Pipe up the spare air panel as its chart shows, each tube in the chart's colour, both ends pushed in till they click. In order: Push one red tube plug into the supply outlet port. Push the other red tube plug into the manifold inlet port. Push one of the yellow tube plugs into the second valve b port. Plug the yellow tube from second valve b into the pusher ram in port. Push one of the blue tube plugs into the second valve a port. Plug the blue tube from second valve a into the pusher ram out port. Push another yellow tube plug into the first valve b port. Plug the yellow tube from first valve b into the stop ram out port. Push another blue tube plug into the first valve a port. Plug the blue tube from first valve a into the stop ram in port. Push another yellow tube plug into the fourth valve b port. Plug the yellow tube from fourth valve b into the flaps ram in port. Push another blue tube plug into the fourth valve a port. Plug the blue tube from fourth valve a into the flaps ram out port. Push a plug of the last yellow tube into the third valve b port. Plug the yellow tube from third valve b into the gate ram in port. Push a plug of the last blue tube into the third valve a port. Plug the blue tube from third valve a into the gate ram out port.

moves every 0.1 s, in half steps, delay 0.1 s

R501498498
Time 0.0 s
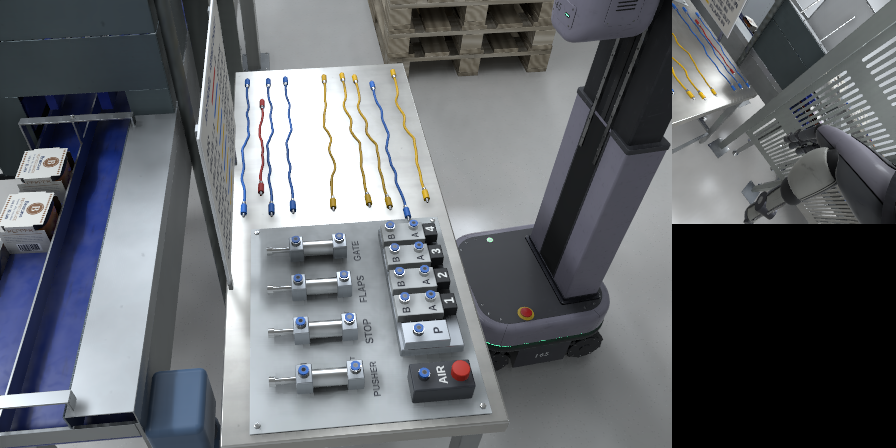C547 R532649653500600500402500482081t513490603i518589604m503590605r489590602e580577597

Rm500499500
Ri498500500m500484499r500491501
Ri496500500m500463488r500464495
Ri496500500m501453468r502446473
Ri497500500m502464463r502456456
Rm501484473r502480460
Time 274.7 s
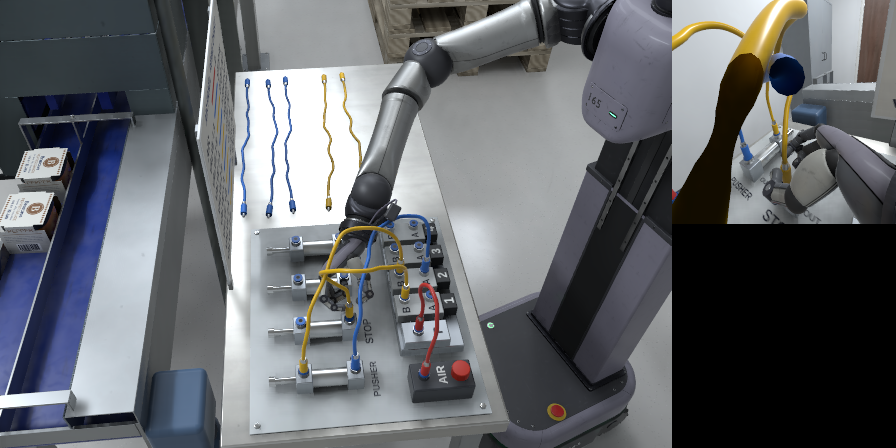C547 R503703394530553421407500464009t515524590i515554592m505538559r492534553e541660502

Rr500500502
R499498502t500505500i501495500
R497498505
R496498507i500495500
Ri500495500
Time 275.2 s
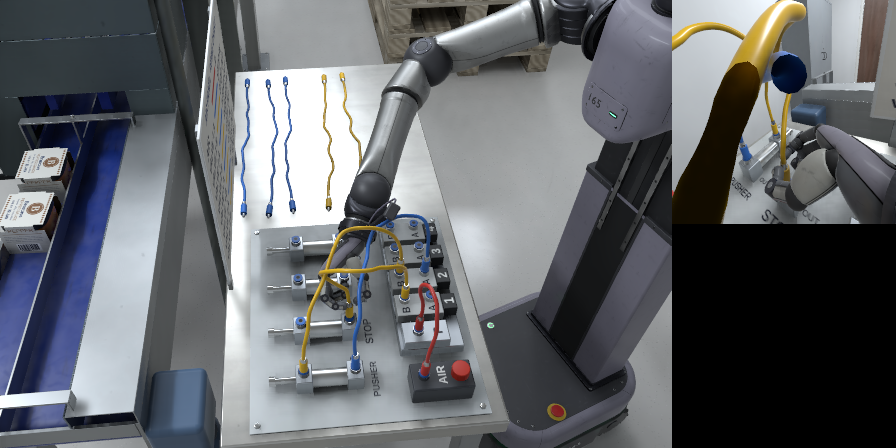C547 R503703395530553421407500464002t515528590i515550592m505537562r492534555e541659503

R499498502i500495500
Rt500496500i501497500
Rt500502499i501496498r500500499
Rt500507497i501493496m500500497r500500497
R502500497t501510496i502491495
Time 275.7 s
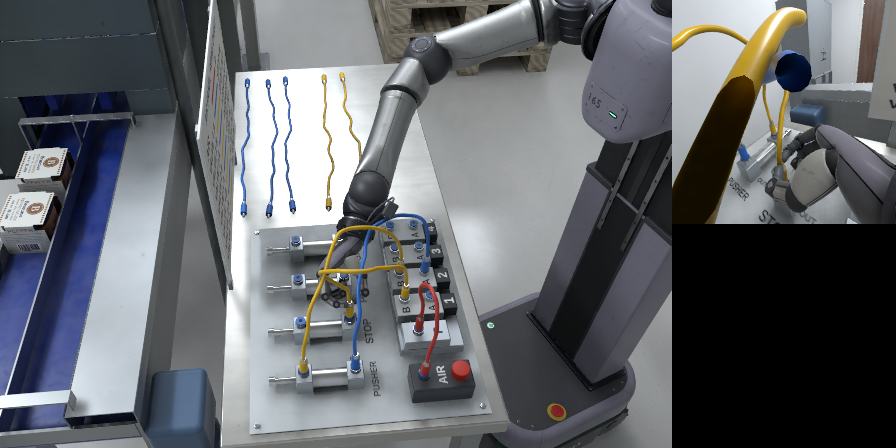C547 R502703395530553421407500464001t515528590i516546592m505537561r492534554e540658503

R504500493i502491495
R505502491t501509496m500500497r500500498
R504504493t500508496i497494496r500500498
R503510495t500507497i495496497m500500497r500500498
R501514498t500508497i496494497m500500497r500500498
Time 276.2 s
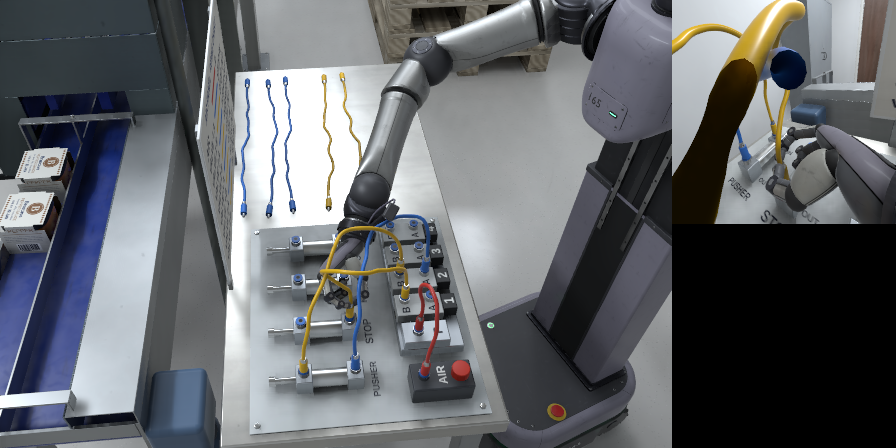C547 R503704394530553421407500464000t515529590i518545592m505537557r492534551e541659502

R500520500i499492495r500500498
R502526501t501509496m500500498r500500498
R502530501m500501498r500501498
R502534501
R502530501
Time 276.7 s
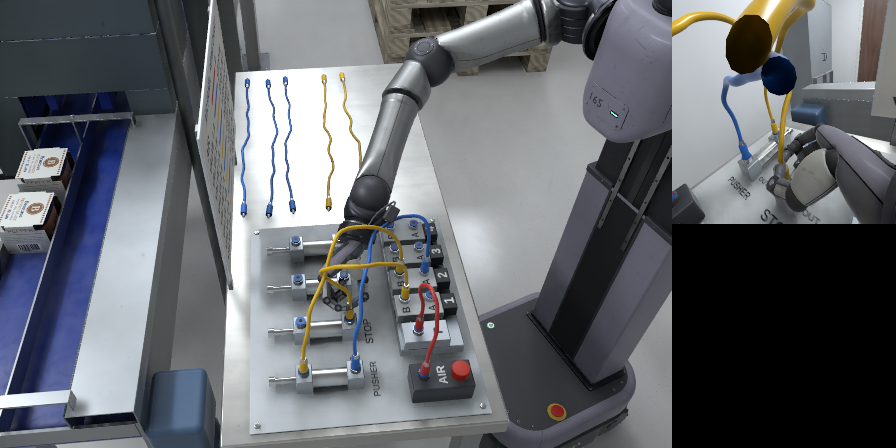C547 R503705394530552420407499464000t515530589i516545591m505538553r492535548e541659501

R501528503
Rr499501499
hold
hold
R501512503
R502500501
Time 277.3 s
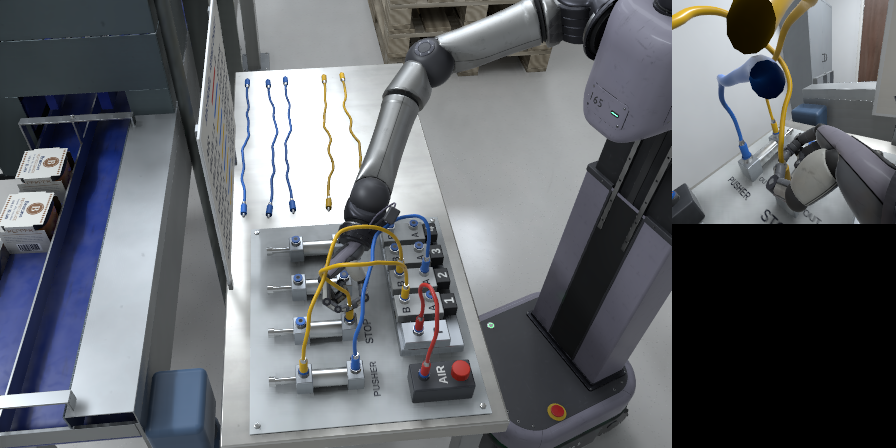C547 R503705394530552420407499464000t515530589i516546591m505538553r491536547e541658501

R500494500
R500490500
hold
Rt501507497i502492496
Rt501504499i501495498
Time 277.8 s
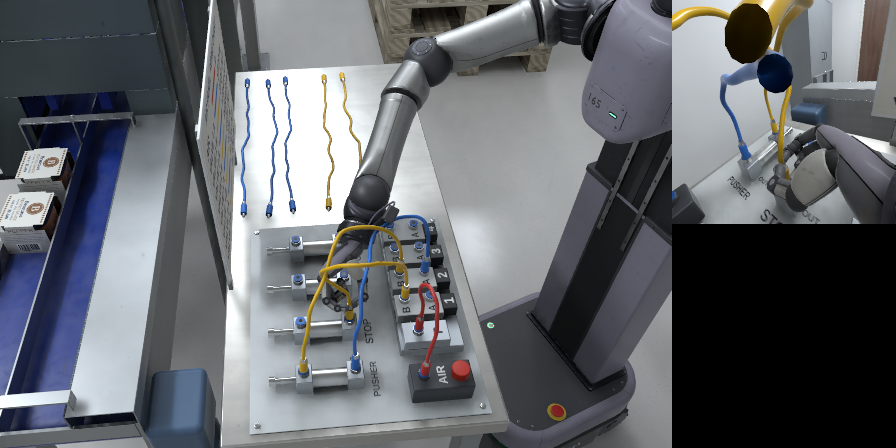C547 R503705394530553421407500464000t514530590i516546592m505538553r491536547e541658502

hold
Rt500504499
Rm500500501r501500501
hold
hold
R504496500
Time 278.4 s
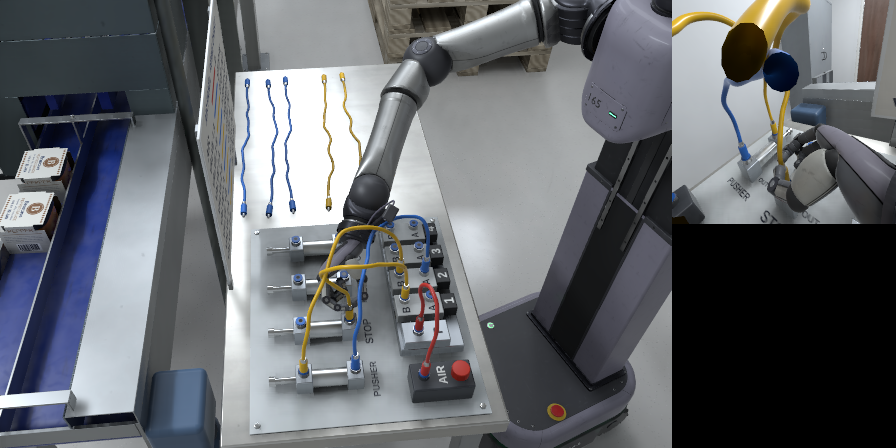C547 R503704394530553421407500464000t513529590i516546592m505538554r492536548e541658502

Rt502505498i501494497
Rm500500499
Rr500500499
Rt501506498
hold
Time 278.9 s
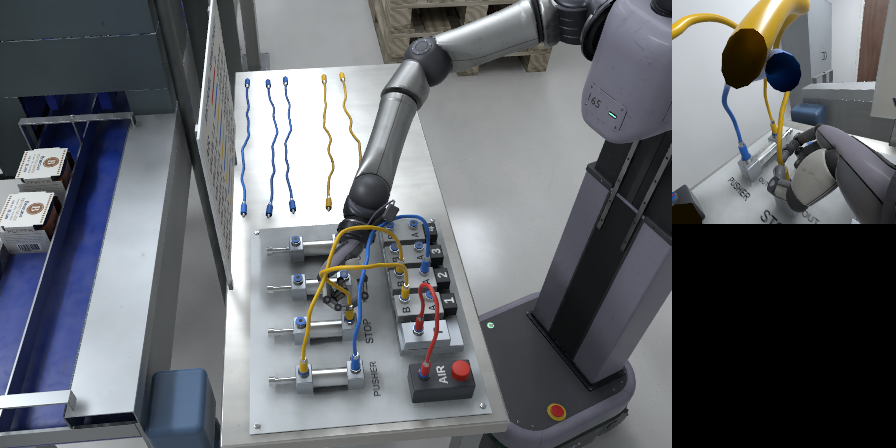C547 R503704394530553421407500464000t513530591i516546593m505538553r492536547e541659502

hold
R504498498t501504498i500496497m500500501r500500501
R504500498t501499499i499502498m500499504r500499504
R504502498t501494500i499509499m500498507r500498506
R504502498498500499500t501491501i498511499m500500505r499500506
R503504499493496496500t500492501i498510500m500500505r500499505
R500502504483494493500t500496500i499505500m500500504
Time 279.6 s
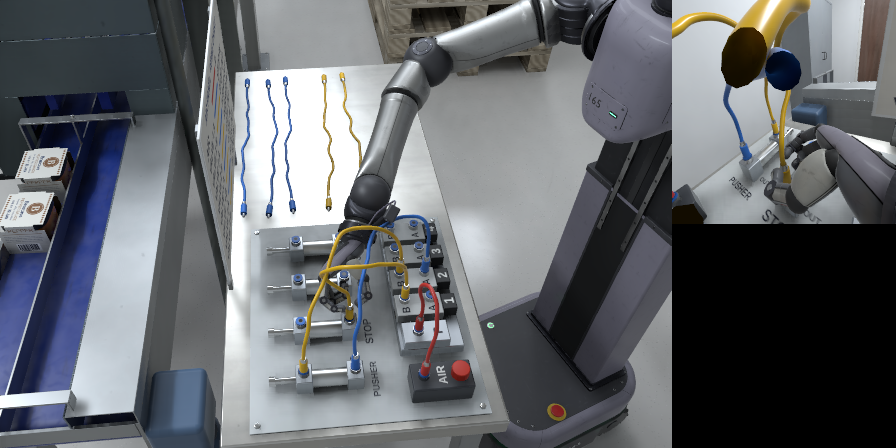C547 R503704394531552420407500464012t514522591i514556592m505537560r491535554e540658501

R490500522477492492500
R483500541477492492500
R482498563482492492500
R485500579
R486498593503500499500
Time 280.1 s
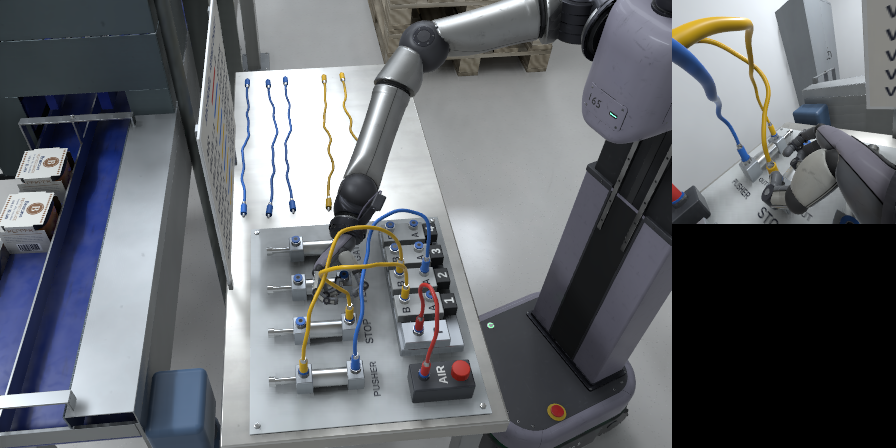C547 R501704402538539416409500459013t514521591i514558592m505536563r492534555e538648501

R486498605514506503500
R477498616526512508500
R470500625530516508500
R461502632534518508500
R457504635534518508500
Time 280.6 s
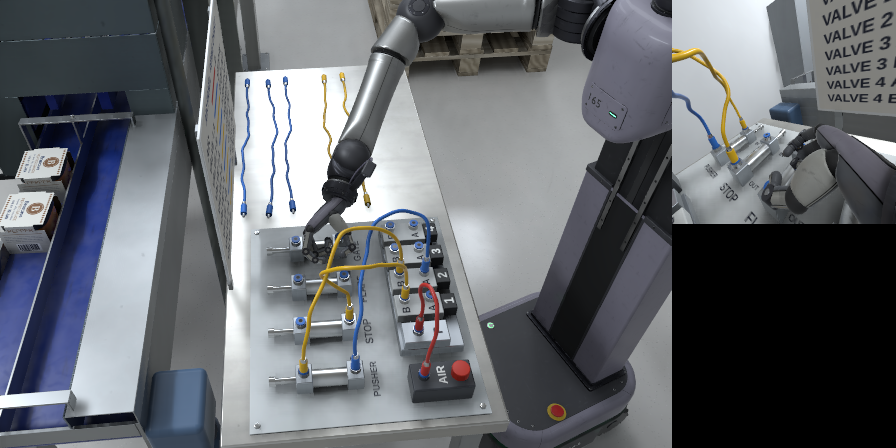C547 R495705425530552420406502467014t514521591i514558592m505536563r492534555e538642519

R456504634536518509500
R456504634534518508500
R456504634534518508500
R456504634534518508500
R457504632536518509500
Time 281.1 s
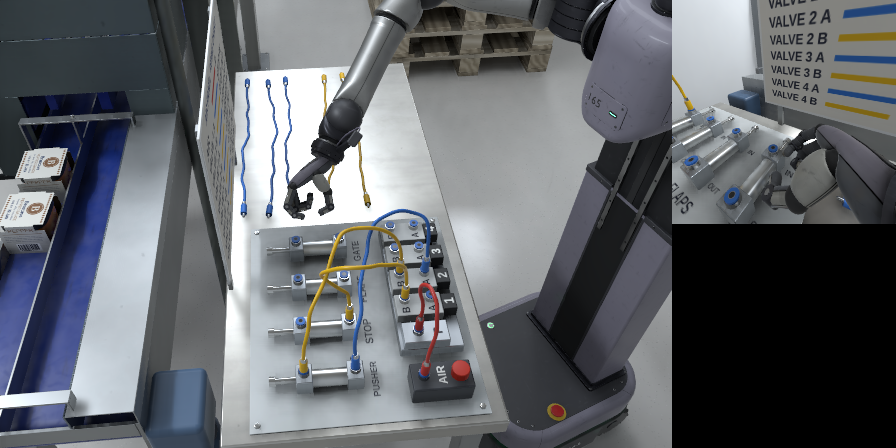C547 R484707453516572432402503479014t514521591i514558592m505536563r492534555e541632532

R456506629534516508500
R459512615533516507500
R465520597528514507500
R475534559520510505500
R487542527514508503500
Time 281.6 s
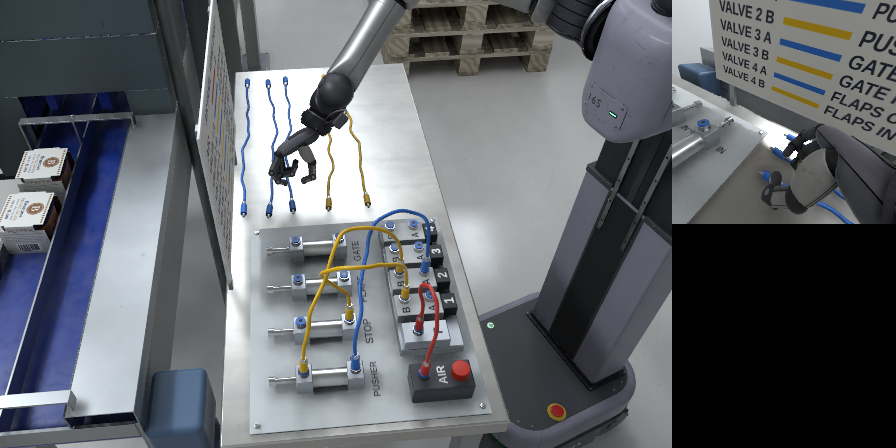C547 R476711475506585447400501490014t514521591i514558592m505536563r492534555e543627535

R494534503508504502500
hold
hold
hold
hold
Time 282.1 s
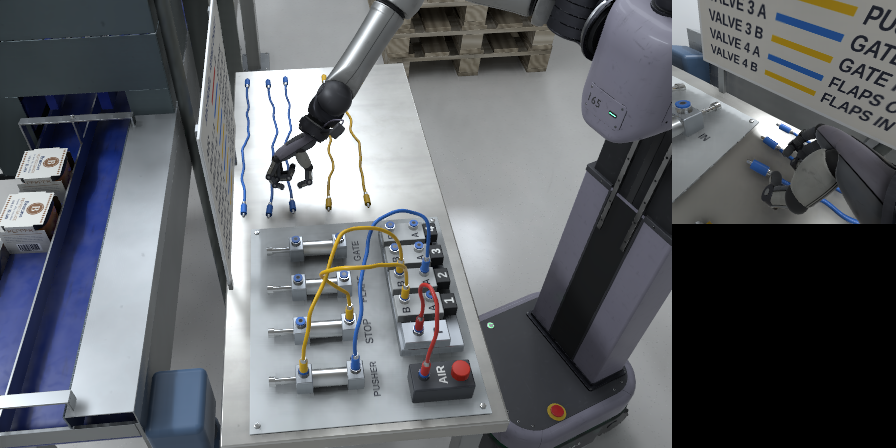C547 R475715476504587450400500492014t514521591i514558592m505536563r492534555e543631535

R503506488500494500500t500501500
R502518476500490500500t500503499i500497499m500500499
R504530470502488501500t500502500i500498500
R503538471502488501500t500503499i500497499
R502538480t500500501i500500501
R502534489t500502499i500497499
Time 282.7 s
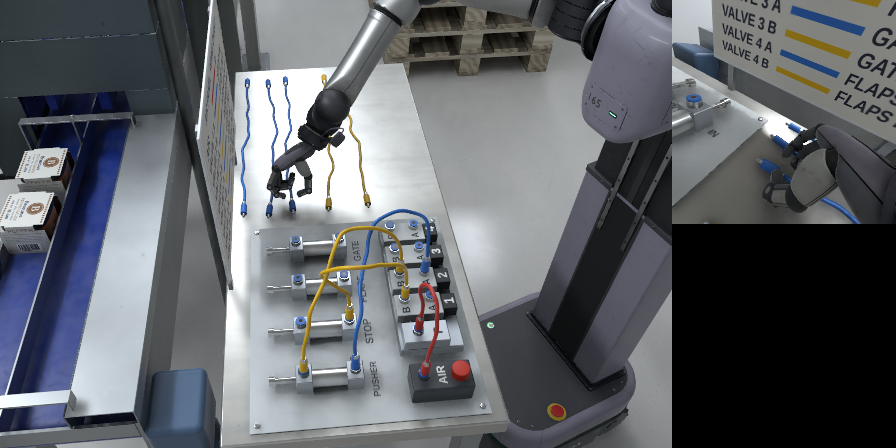C547 R475720472507587451401500485010t514524590i514555591m505536562r492534555e541635530

R502522497t500499500i500500501m500500501
hold
Ri500501500
Ri500501500
hold
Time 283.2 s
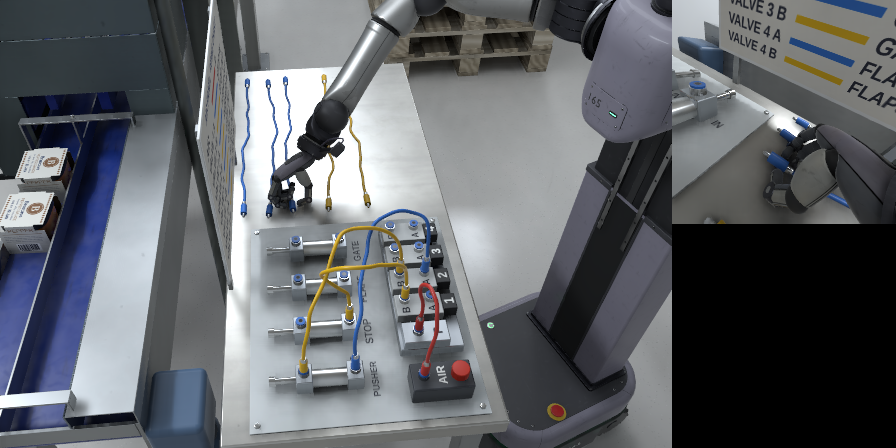C547 R475724471508587451401500484010t514523590i515555592m506536562r492534555e540637529

Rm499501501
hold
Rt500504500i500495500
Rm500500501
hold
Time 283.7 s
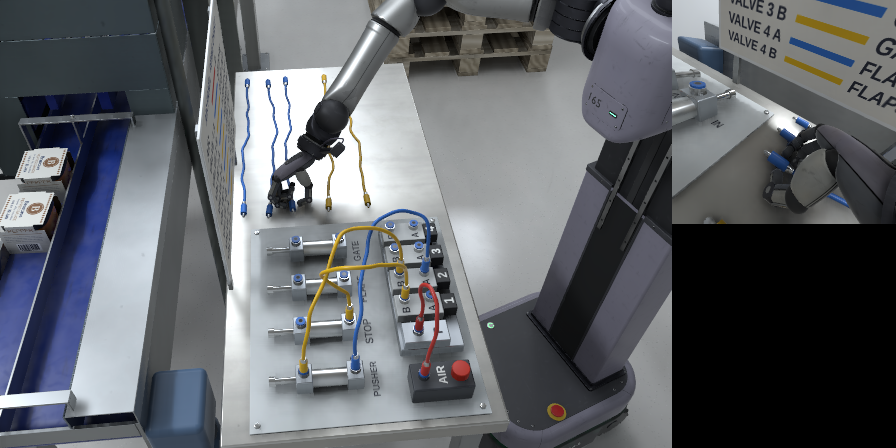C547 R475724471508587451401500484008t514524590i515554592m505537562r492534555e540637529

Rt500503500i500495500
Ri500495500
Rt500497500i500497500
Rt501502498i501496497m500500499r500500499
Rt501509495i502491494m500500497r500500497
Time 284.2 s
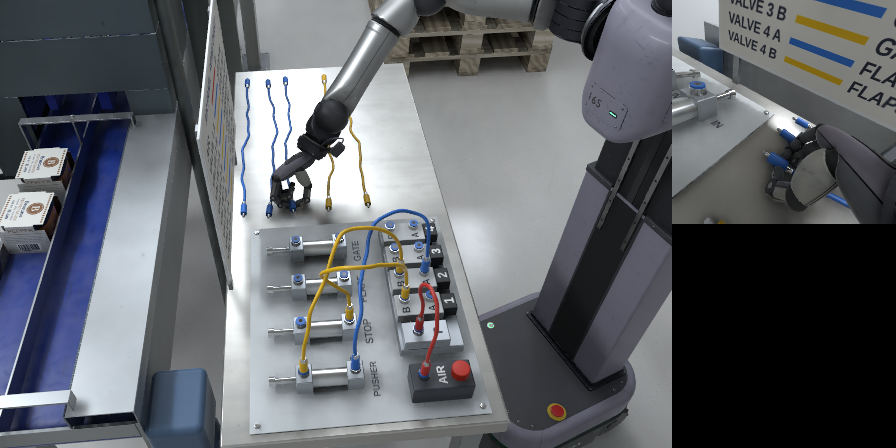C547 R475723471508587451401500484005t514526590i515549592m505536562r492534555e540637529

Rt502514493i503488492
Ri502490494m500500497
Rt501509497i502492497m500500497r500500498
Rr500500498
Rt500505499i500495499m500500497r500500498
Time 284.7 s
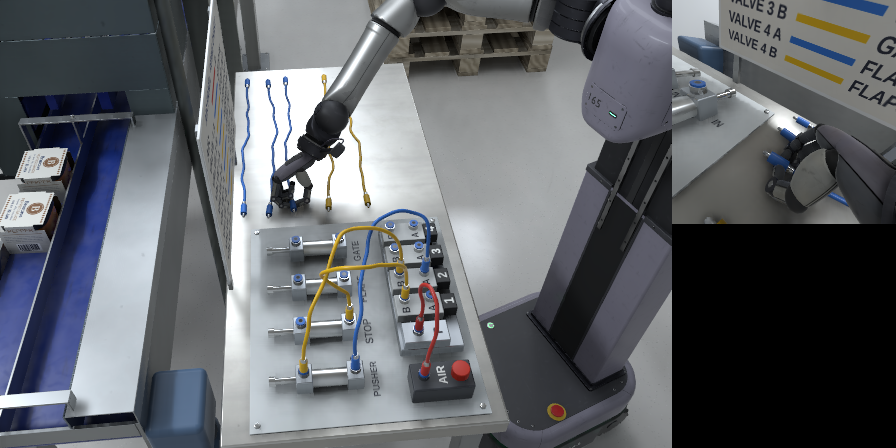C547 R475724471508587451401500484002t515528589i517548591m505537557r492534552e540637529

Ri499495497r500500498
Rm500500498r500500498
Rm500500498r500500498
hold
R503498499
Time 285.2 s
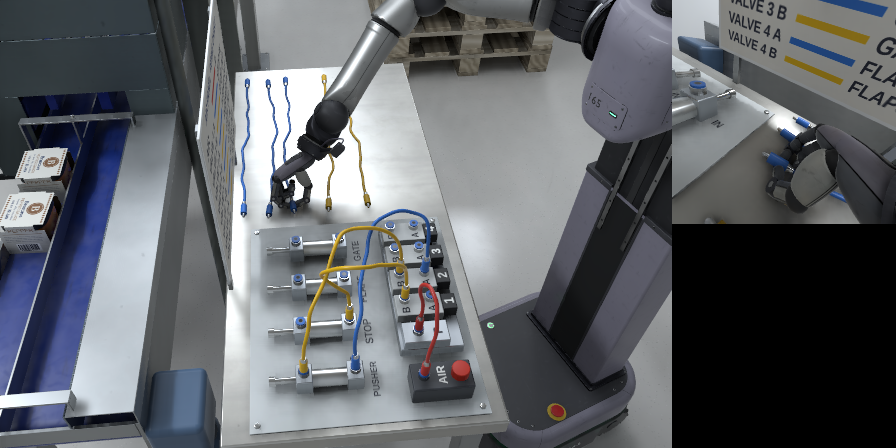C547 R475724471508587451401500484002t515528590i515548591m505537554r492534549e540637529

R504482498501500503500t501505498m500501499r500501499
R508466493504498505500
R521454484511496513500
R535450476519494523500
R545452466526494531500r499501499
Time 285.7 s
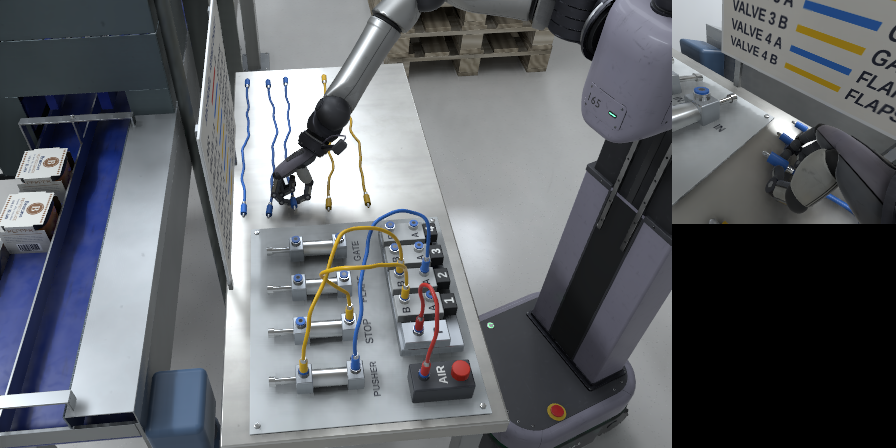C547 R477719470505589454401497483003t515527590i515548591m505538553r492535548e543637535

R549450459530492536500
R548450452531490539500
R549448447530488540500e505506507
R550448446530486540500e499506497
R551450447531484539500
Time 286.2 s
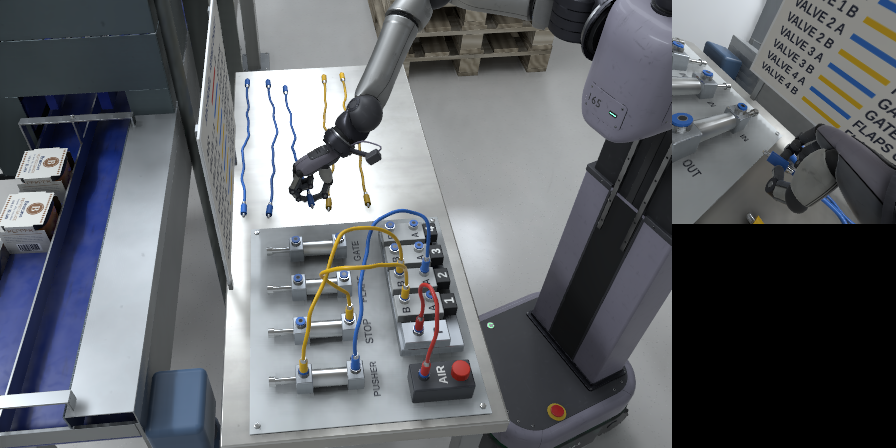C547 R486710462485595473406477474003t515527590i515548591m505538553r491536547e546640539

R551450447531482539500
R551452447529482538500
R549454447529480538500
R550456448527480537500
R550456448528478535500
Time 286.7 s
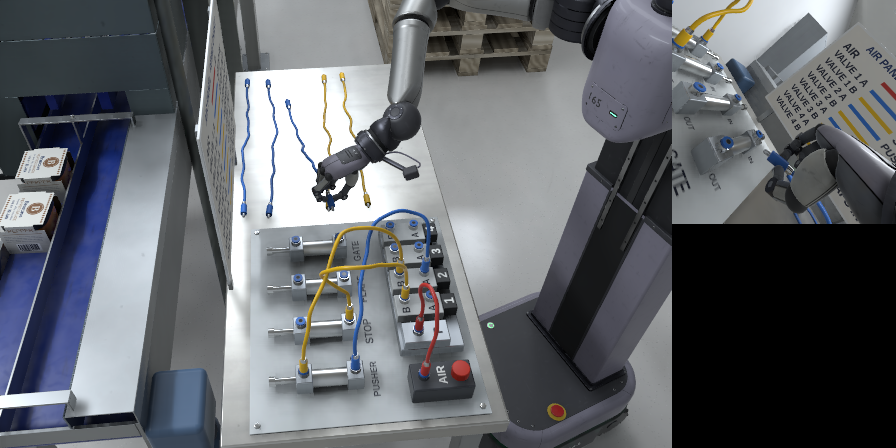C547 R495701452462592489419461457003t515527590i515548591m505538553r491536547e543638535

R554458450528476535500
R556462451528474535500
R557466452528474535500e486496464
R559472453527472534500
R561476454528472532500
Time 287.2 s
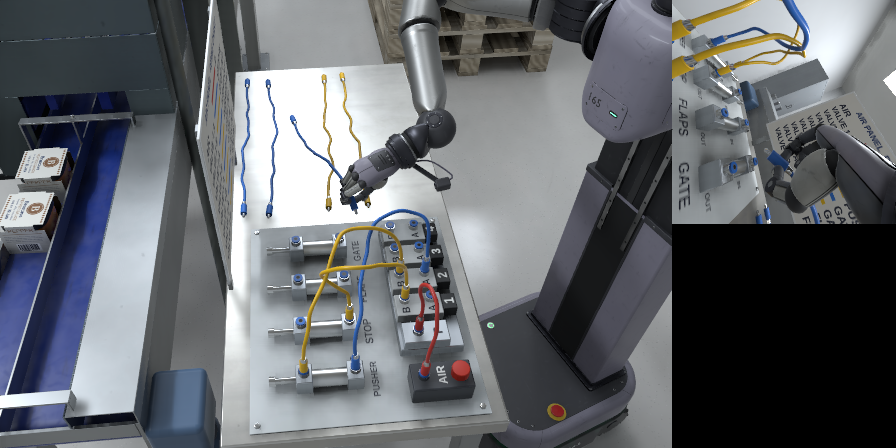C547 R505693443441581497439454436003t515527590i515548591m505538553r491536547e540636528

R564482456526470531500
R569488456528470532500
R570496459526470531500
R570502462526470531500
R572512467526468531500e491506456
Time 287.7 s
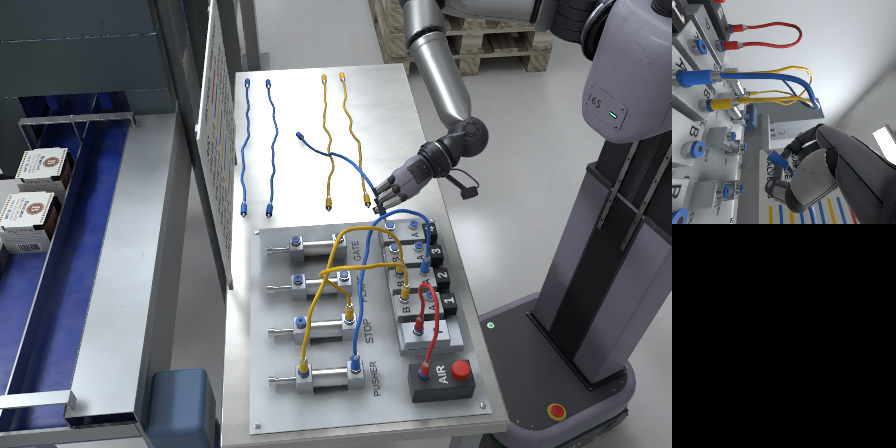C547 R517690435425567497464456418003t515527590i515548591m505538553r491536547e537635519

R570518471527468529500e493510457
R571524474528468528500e494514458
R570526471528468528500e495512449
R569526464529470526500
R568528454533474523500t500506497i501493497
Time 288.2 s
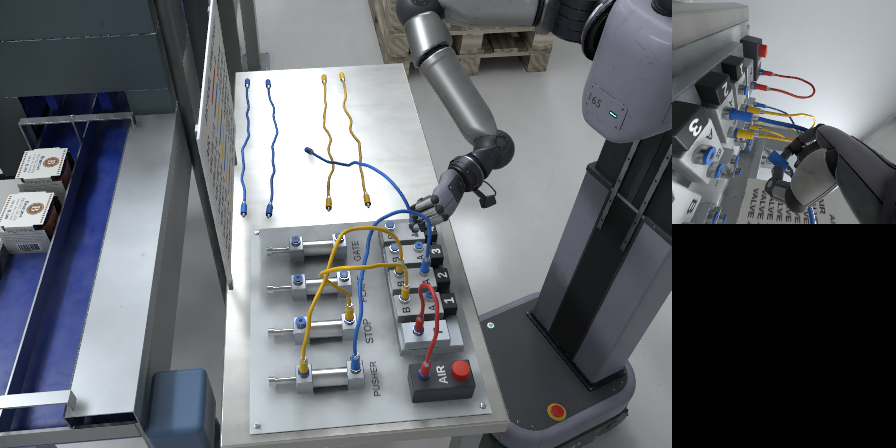C547 R530693429415551490492468406003t515527590i515548591m505538553r491536547e536637509

R566526437539482520500t500508497i502492496
R559522421545490519500t500509496i502491495e511508377
R544516403541496517500t500508497i501492496e519510375
R527512396534498513500t500507498i500493497e526510386
R499506409523500508500t500508497i501492496e522502418
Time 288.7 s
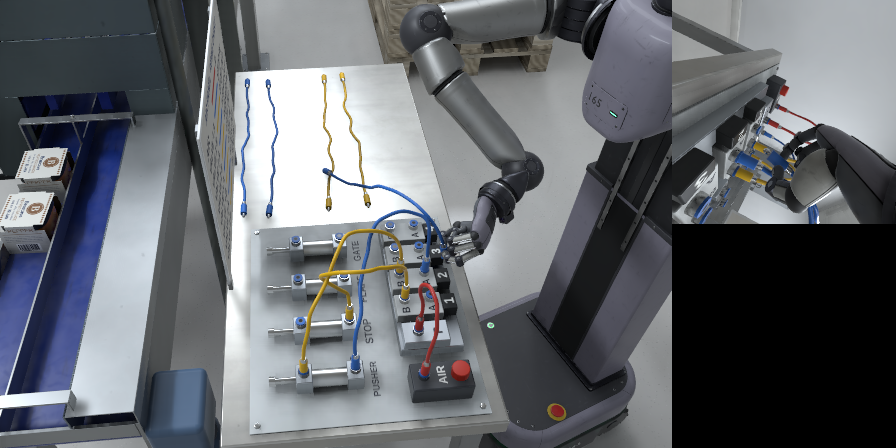C547 R541698415409541493505494400003t515527590i515548591m505538553r491536547e539639486

R477504436t501510496i502491495e513500457
R459508467t500511495i502489494
R455514490t500507497i501493497
R465514501t500506497
Rt500507497i499493496
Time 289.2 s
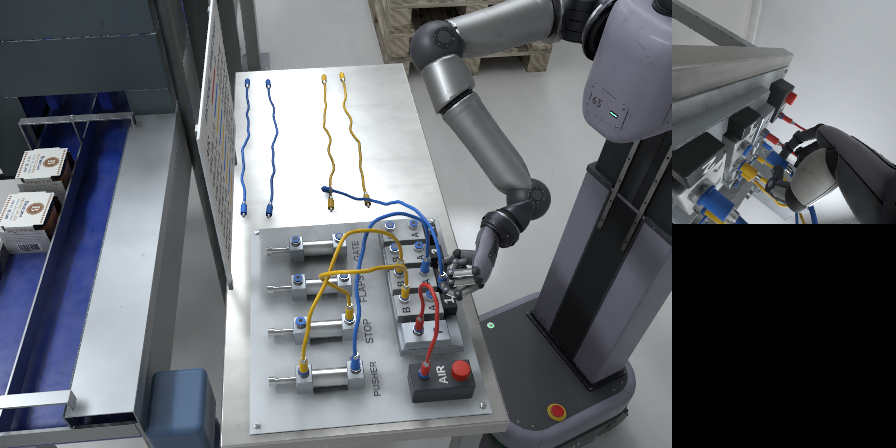C547 R536700405408539497504502400002t515528590i517548592m505538553r491536547e540639482

Rt500509496i501491495
Rt500507497i501493496
hold
hold
hold
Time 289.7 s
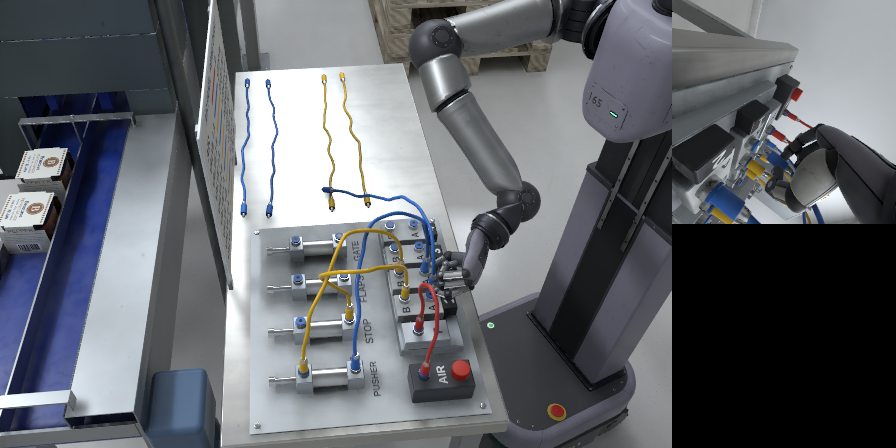C547 R534700405408539496505502400003t515527591i515548592m505538553r491536547e540639482

hold
R500500500
hold
hold
hold
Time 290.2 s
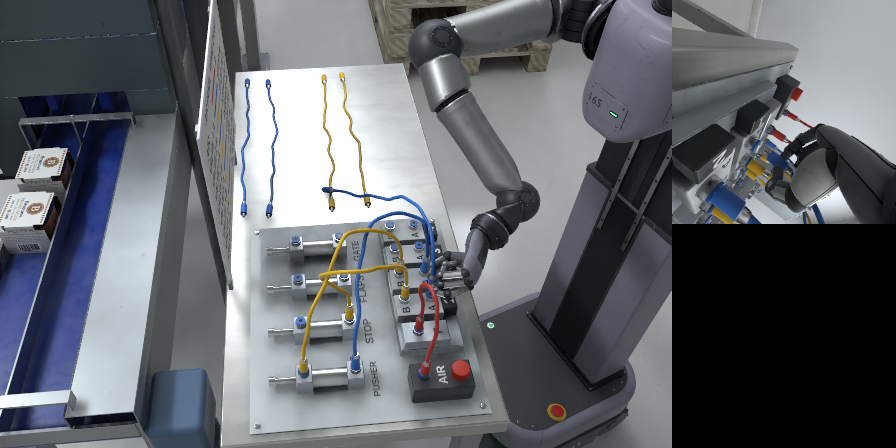C547 R534701405408539496505502400003t515527591i515548592m505538553r491536547e540639482

hold
hold
hold
hold
hold
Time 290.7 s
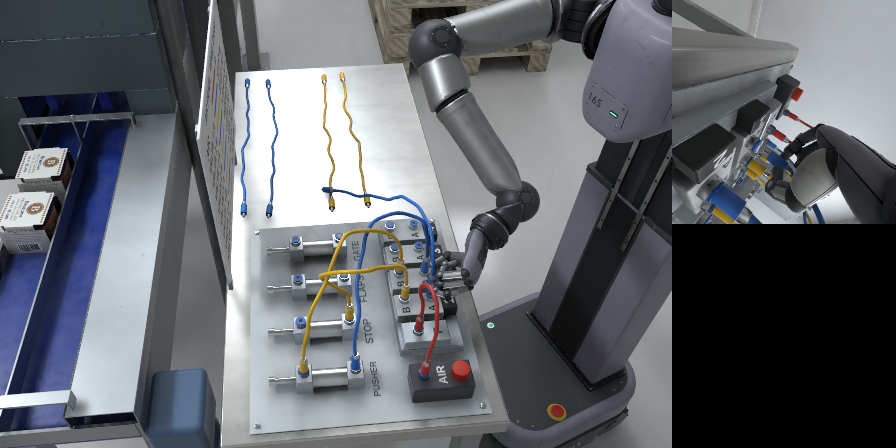C547 R534701405408539496505502400003t515527591i515548592m505538553r491536547e540639482

hold
hold
hold
hold
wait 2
R503500499507500495500
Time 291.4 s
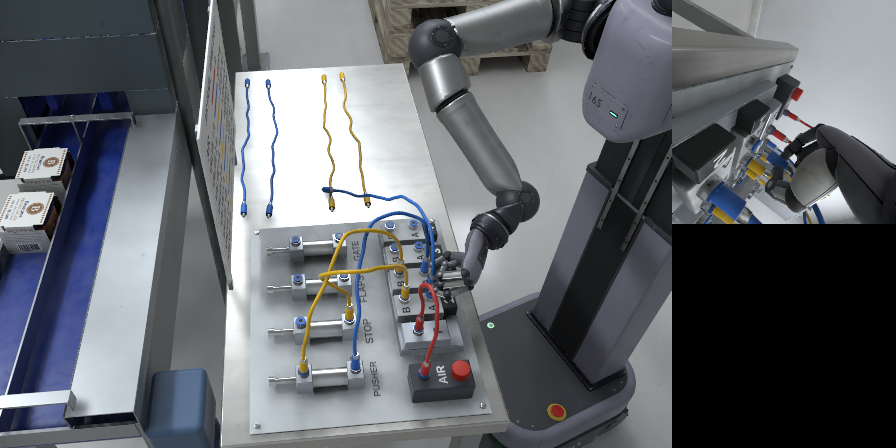C547 R534701405408539496505502400003t515527591i515548592m505538553r491536547e540639482

R504504498514500492500
R502506497
R502508497507500495500
R501508498
R502510501
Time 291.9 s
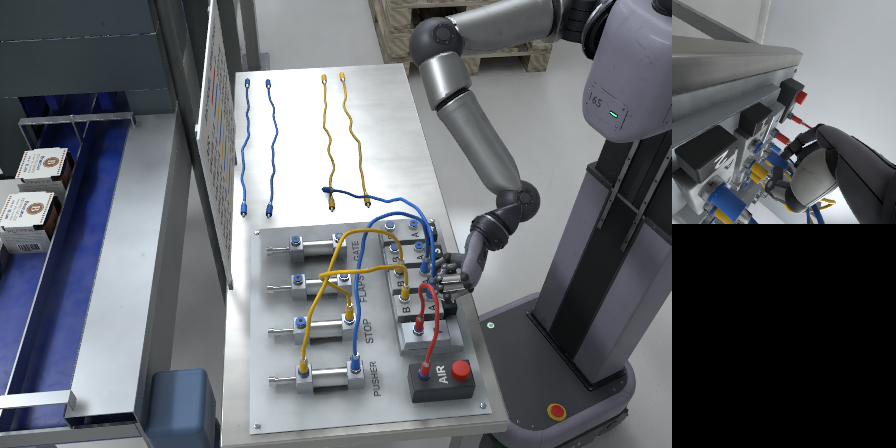C547 R534702405410543499505508400003t515527591i515548592m505538553r491536547e540638482

R502510501
R502512501
R501512503
R501514503
R499514502t501509496i502491495
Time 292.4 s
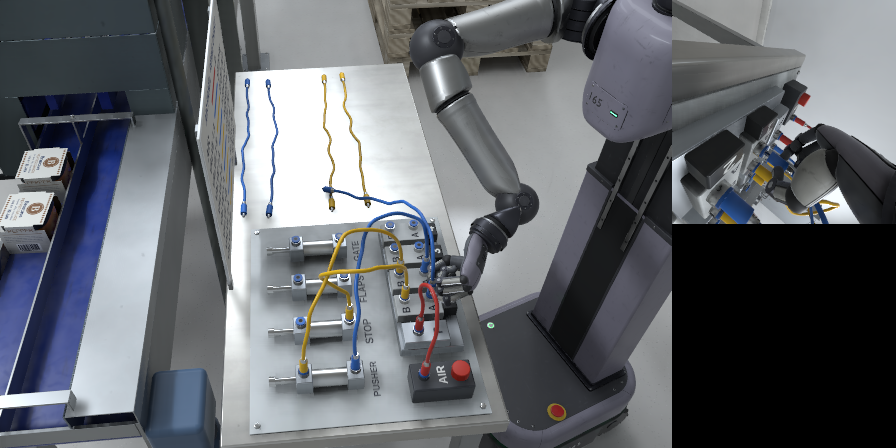C547 R534704405410543499505507400003t514527590i515547592m505538553r491536547e540639481

Rt501510495i502490494
Rt501512494i502489493
Rt502513494i502488493
Rt502514493i502486491
hold
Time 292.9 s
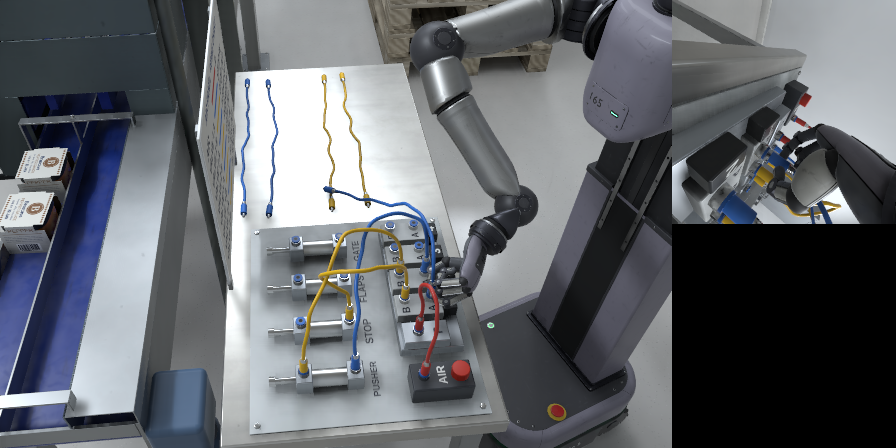C547 R534705405410543499505507400002t513528590i516547591m505538553r491536547e540639481

hold
Ri503487492
hold
R501504503t501507497i501493496
R500500500500500500500t500499500i500499500
R501498498t500498500i500501500
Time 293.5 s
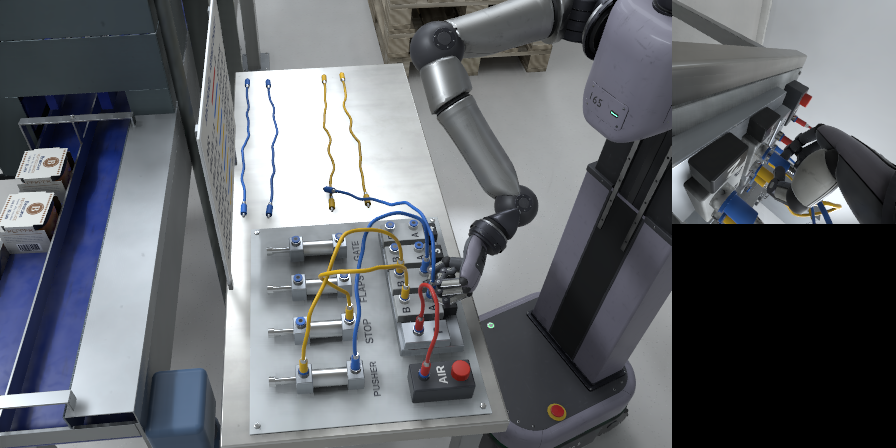C547 R534705405410543499505507400002t513528590i515548591m505538553r491536547e540639481

Rt500497500i500502500
R501494498t500497500i500503500
R502488501i500503500e498498508
R502482504t500498500
R503480506
